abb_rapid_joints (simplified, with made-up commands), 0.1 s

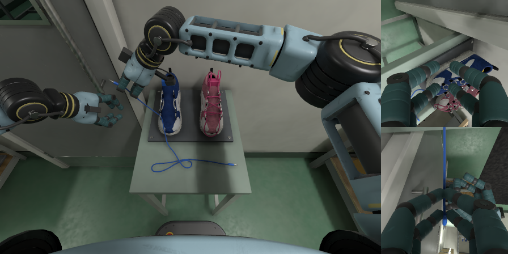R joints 98 6 -91 80 -80 52 76, 500 187 1047, 14 62 -77, -99 9 -10, 0, tips 18 -6 130, 19 6 130, -19 9 132, -19 -9 132. L joints 92 89 -97 132 -103 47 33, 475 248 969, 53 -35 -77, 79 -14 60, 12, tips 19 14 131, 19 -14 131, -19 -14 131, -19 14 131. Torso joints 681. Base. Head 0 55. Camera 141 4 1371, 56 0 -83, 0 -100 0
T_ROB_R: MoveAbsJ [98.3,6.1,-90.6,80.0,-79.6,51.9,76.1], v10, fine, tool0;
T_ROB_R: g_MoveTo 0.0;
T_ROB_R: Set_thumb [18.5,-6.0,130.4];
T_ROB_R: Set_index [18.6,5.8,130.5];
T_ROB_R: Set_middle [-18.6,9.4,131.9];
T_ROB_R: Set_ring [-18.6,-8.7,132.0];
T_ROB_L: MoveAbsJ [91.8,89.0,-97.3,132.4,-103.1,47.0,32.6], v10, fine, tool0;
T_ROB_L: g_MoveTo 12.4;
T_ROB_L: Set_thumb [18.8,14.3,130.6];
T_ROB_L: Set_index [18.6,-14.3,131.0];
T_ROB_L: Set_middle [-18.6,-13.7,130.6];
T_ROB_L: Set_ring [-18.6,13.8,131.1];
Set_torso [681.5];
Set_base [0.0,0.0,0.0];
Set_head [0.1,55.0];

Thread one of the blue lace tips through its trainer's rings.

T_ROB_R: MoveAbsJ [102.9,12.3,-92.3,87.4,-80.5,56.8,82.1], v300, fine, tool0;
T_ROB_R: Set_thumb [18.5,-1.0,128.4];
T_ROB_R: Set_index [18.6,-2.8,126.7];
T_ROB_R: Set_middle [-18.6,-3.4,126.6];
T_ROB_R: Set_ring [-18.6,4.4,126.7];
T_ROB_L: MoveAbsJ [91.7,89.1,-97.3,132.3,-102.7,46.7,32.3], v10, fine, tool0;
T_ROB_L: g_MoveTo 12.5;
T_ROB_L: Set_index [18.6,-14.5,131.0];
T_ROB_L: Set_middle [-18.6,-13.8,130.6];
T_ROB_L: Set_ring [-18.6,14.1,131.6];
Set_base [0.0,0.1,0.0];
